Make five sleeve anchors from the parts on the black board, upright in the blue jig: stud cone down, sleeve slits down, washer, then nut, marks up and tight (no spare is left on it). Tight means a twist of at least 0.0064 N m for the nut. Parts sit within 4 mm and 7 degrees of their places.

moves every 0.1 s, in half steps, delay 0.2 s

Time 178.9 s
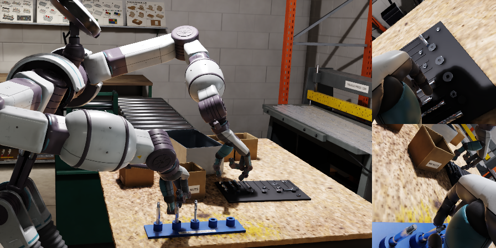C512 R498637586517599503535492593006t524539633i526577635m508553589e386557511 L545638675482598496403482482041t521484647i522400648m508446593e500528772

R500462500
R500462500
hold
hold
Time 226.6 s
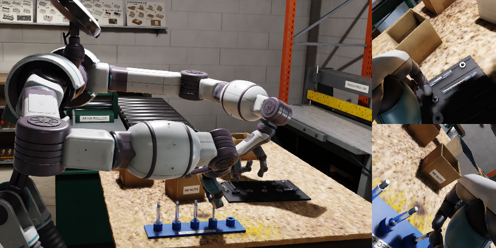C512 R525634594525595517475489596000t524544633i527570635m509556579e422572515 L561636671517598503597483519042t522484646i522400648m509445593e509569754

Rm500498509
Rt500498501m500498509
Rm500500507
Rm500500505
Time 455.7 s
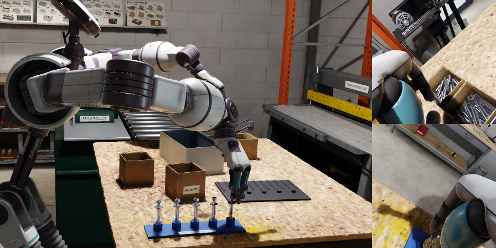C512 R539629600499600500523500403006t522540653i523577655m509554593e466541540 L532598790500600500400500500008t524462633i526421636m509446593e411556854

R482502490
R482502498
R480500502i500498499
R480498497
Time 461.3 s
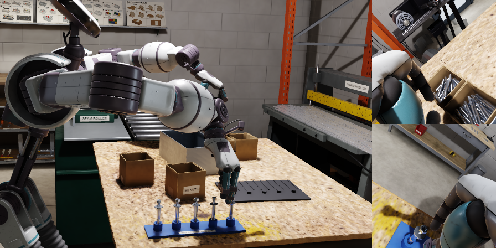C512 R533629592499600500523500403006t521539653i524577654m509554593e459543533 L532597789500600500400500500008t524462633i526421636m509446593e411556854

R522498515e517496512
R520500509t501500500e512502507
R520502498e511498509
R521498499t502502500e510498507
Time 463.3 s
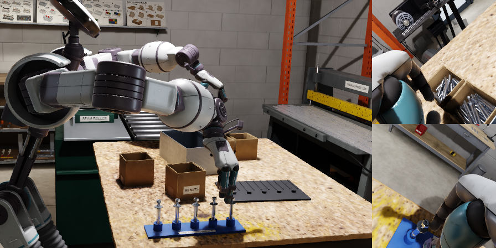C512 R531629597499600500523500403006t521539653i524577655m509554593e462543536 L531598789500600500400500500008t524462633i526421636m509446593e411557854

hold
hold
R500502500
hold
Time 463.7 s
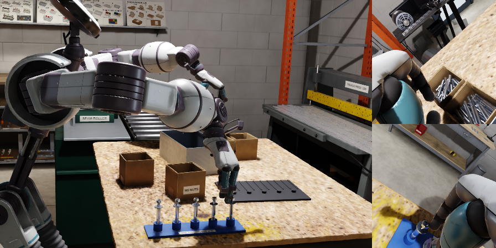C512 R532629597499600500523500403007t521539653i524577655m509554593e462542536 L532598789500600500400500500008t524462633i526421636m509446593e411557854

hold
hold
R503498480e488494493
R508498462
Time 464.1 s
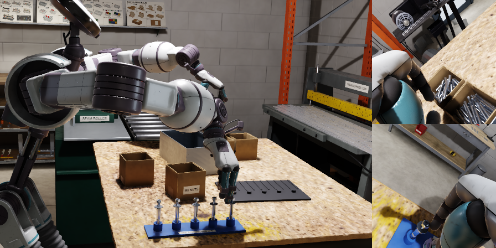C512 R532629597499600500523500403007t521539653i524577655m509554593e462542536 L532598789500600500400500500008t524462633i526421636m509446593e411557854

R515500467
R519506485
R524500505
R522498515
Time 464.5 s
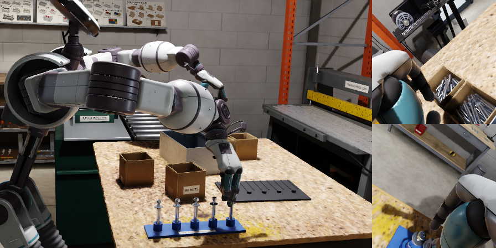C512 R535629591499600500523501403007t521539653i524577655m509554593e459542534 L532597789500600500400500500008t524462633i526421636m509446593e411556854

R520500509t501500500
R521500499
R521500499
R518500508t503504499
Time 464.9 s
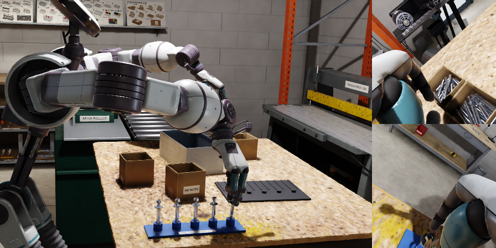C512 R539629593499600500523500403010t520536654i524577655m509554593e462542536 L532598790500600500400500500008t524462633i526421636m509446593e411556854

R505500526e518490516
R490500539t501501500e521488519
R481498532t499500500
R474500513
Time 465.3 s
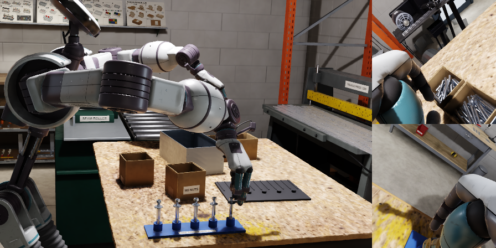C512 R541629598499600500523500403006t522539653i524577655m509554593e466541540 L532597789500600500400500500008t524462633i526421636m509446593e411556854

R480496497
R483502488
R482502492
R480500502i500498499
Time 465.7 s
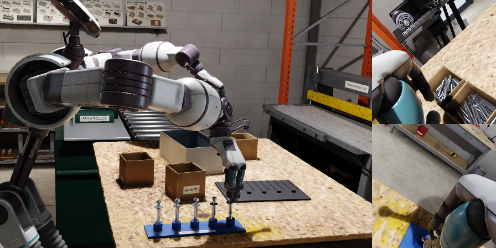C512 R536629598499600500523500403007t521539653i524579655m509554593e465541538 L532597789500600500400500500008t524462633i526421636m509446593e411556854

R482500501
R483500491i500497499
R492500471i500498500
R504500458i500500501
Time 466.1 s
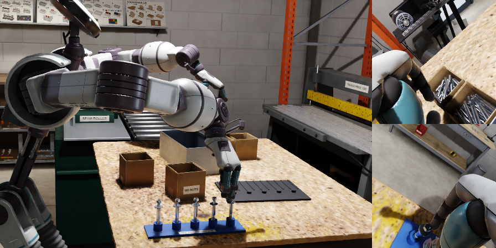C512 R532629598499600500523500403006t521539653i524577654m509554593e462542536 L532598790500600500400500500008t524462633i526421636m509446593e411556854

R517502465e486496491
R523502487e503492503
R524500508
R519502515
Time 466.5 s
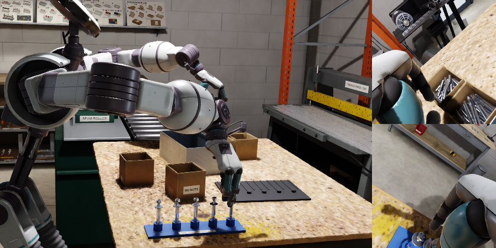C512 R535629591499600501523501403006t521539653i524577655m509554593e459541534 L532597789501600500400501500008t524462633i526421636m509446593e411556854

R522496509
R520500498t502500500
R520502498
R518500508t502503500
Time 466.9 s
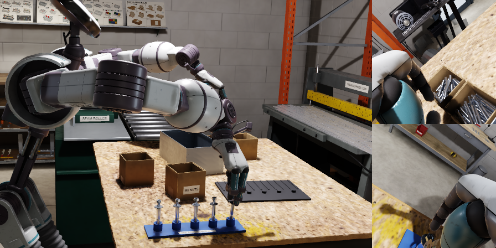C512 R539629593499600500523500403010t520536654i524577655m509554593e462542537 L532598790500600500400500500008t524462633i526421636m509446593e411556855

R506500527t501504500
R492500541t500502500
R479500533
R476500512t500499500e497492500
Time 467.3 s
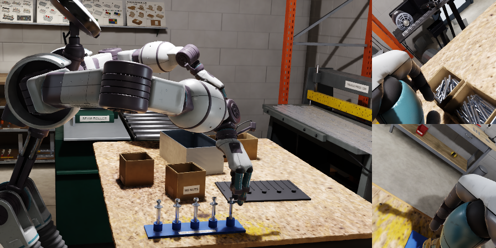C512 R541629597499600500523500403006t522539654i524577655m509554593e465542538 L532598789500600500400500500008t524462633i526421636m509446593e411556854

R476500495e486496488
R483500488e485500487
R482504492i500500499e489502491
R483496502i500498499e490496493
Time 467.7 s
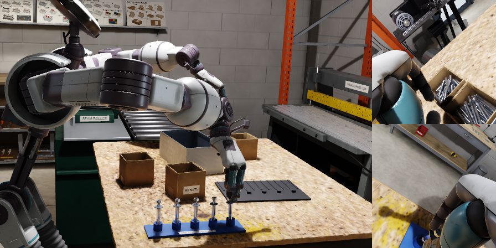C512 R536629598499600500523500403008t522539653i524579656m509554593e465542538 L532598789500600500400500500008t524462633i526421636m509446593e411557854

R479500501
R480502491i500497499
R495494472
R504502458i500499500
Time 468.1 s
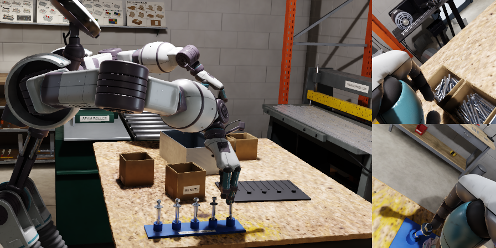C512 R532629598499600500523500403007t522539653i524577655m509554593e462542536 L532598790500600500400500500008t524462633i526421636m509446593e411557854

R515504467i500501501
R523500487
R524500508
R521500516e519494515
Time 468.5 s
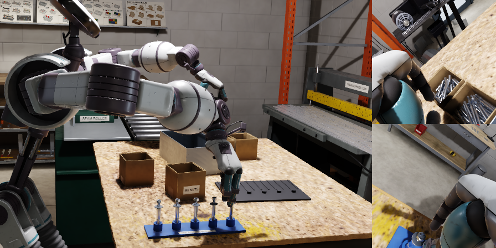C512 R535629591499600500523501403007t522539653i524578655m509554593e459543534 L532597789500600500400500500008t524462633i526421636m509446593e411557854

R520500509e515490513
R523498498
R521498499t501502499
R515504508
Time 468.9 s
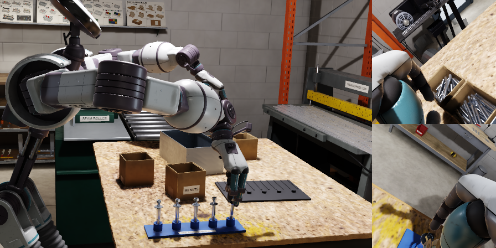C512 R539628593499600500523500403010t521536654i524578655m509554593e462541537 L532597790501600500400501500008t524462633i526421636m509446593e411556855

R505502526t500503499
R492498541t500501500
R481498532t500500501
R476498512
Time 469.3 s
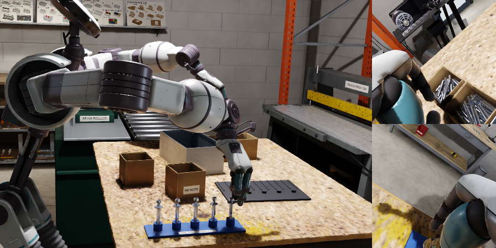C512 R540629598499600500523500403006t522540653i524578655m509554593e466542539 L532598789500600500400500500008t524462633i526421636m509446593e411556854

R477500496t500499500
R482502490e486498488
R483502494e488496490
R482500501i500498499e492496494
